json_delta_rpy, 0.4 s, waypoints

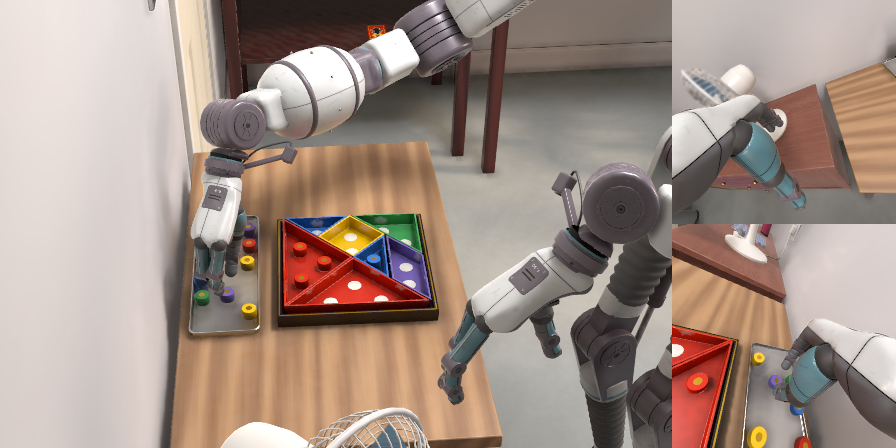R 785 -207 52, 2 3 -100, 69 73 4, 16, tips 21 33 153, 23 84 155, 9 54 93. L 591 317 248, 0 0 -100, -100 0 0, 119, tips 21 13 152, 30 -130 154, 6 -130 154. Base. Camera 1117 1041 1132, -31 -73 -61, -91 40 -1

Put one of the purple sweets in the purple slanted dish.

{"right": {"position": {"x": -0.1, "y": 0.1, "z": -24.4}, "rotation": {"roll": -0.3, "pitch": -0.6, "yaw": 0.0}, "thumb": {"thumb_x": -0.3, "thumb_y": -0.3, "thumb_z": -0.2}, "index": {"index_x": -0.1, "index_y": -0.1, "index_z": 0.0}, "middle": {"middle_x": 0.0, "middle_y": 0.1, "middle_z": 0.2}}, "left": {"position": {"x": -0.3, "y": -0.1, "z": -0.3}, "thumb": {"thumb_x": -0.1, "thumb_y": 0.0, "thumb_z": 0.0}}, "base": {"forward": 0.1, "left": -0.1, "turn_left": 0.0}}
